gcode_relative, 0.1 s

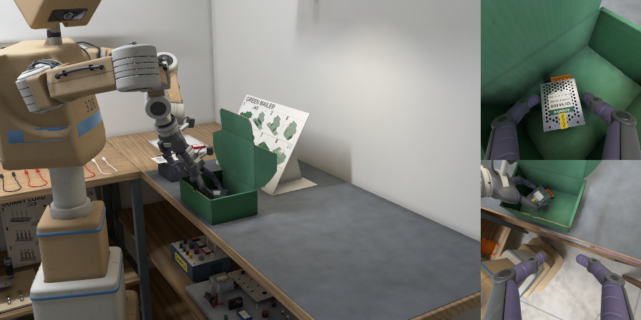R 348 -173 182, 25 30 -92, 60 -80 -9, 48, tips 0 -33 146, 0 32 146. L 455 34 37, 57 -20 -80, -34 -94 0, 68, tips 0 43 146, 0 -42 147. Base. Camera 301 -1567 659, 14 94 -30, 99 -15 -2

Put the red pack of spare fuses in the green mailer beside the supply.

T1 G91 G1 X0.0 Y0.0 Z0.0 A0.0 B0.0 C0.0 S48.9
T2 G91 G1 X0.0 Y0.0 Z15.0
